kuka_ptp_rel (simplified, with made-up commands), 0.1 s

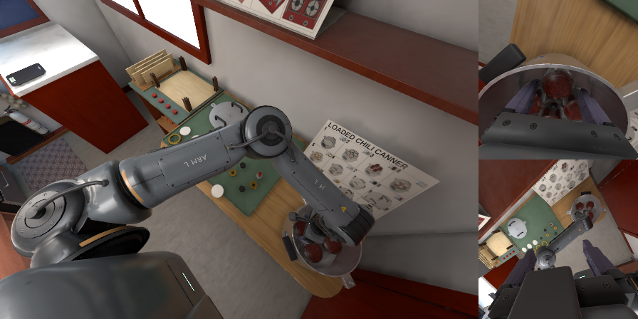R joints 152 2 -137 52 74 111 -53, 450 -13 747, 16 11 -98, -31 -94 -16, 94. L joints 93 -11 -118 79 -63 8 111, 423 -98 114, 0 0 -100, 94 34 0, 80. Torso joints 767. Base. Head 47 63. Camera 203 46 790, 31 33 -89, 73 -68 0

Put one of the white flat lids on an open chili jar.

R: PTP_REL {A1 -0.01, A2 0.01, A3 0.11, A4 -0.07, A5 -0.20, A6 0.08, A7 -0.13}
L: PTP_REL {A1 2.25, A2 2.34, A3 1.74, A4 3.49, A5 -1.36, A6 0.58, A7 1.27}
